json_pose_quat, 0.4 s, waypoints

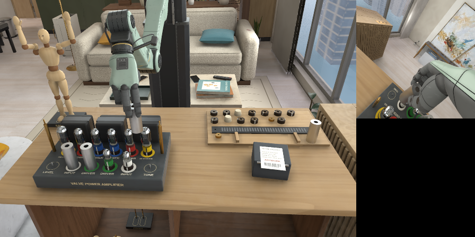R 783 -13 278, 0 1 -100, 99 13 0, 29, tips 19 33 148, 32 80 150, 7 81 149, -14 52 67. Base. Camera 1511 185 703, -84 -7 -53, -6 100 -4
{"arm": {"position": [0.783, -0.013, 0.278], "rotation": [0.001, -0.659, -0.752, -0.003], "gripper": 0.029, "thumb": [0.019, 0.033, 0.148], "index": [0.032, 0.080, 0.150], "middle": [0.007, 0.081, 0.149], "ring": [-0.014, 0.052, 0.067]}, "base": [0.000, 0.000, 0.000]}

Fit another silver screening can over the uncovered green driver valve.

{"arm": {"position": [0.812, -0.115, 0.233], "rotation": [-0.002, -0.710, -0.705, -0.002], "gripper": 0.014, "thumb": [0.025, 0.078, 0.128], "index": [0.028, 0.056, 0.141], "middle": [0.007, 0.059, 0.139]}}
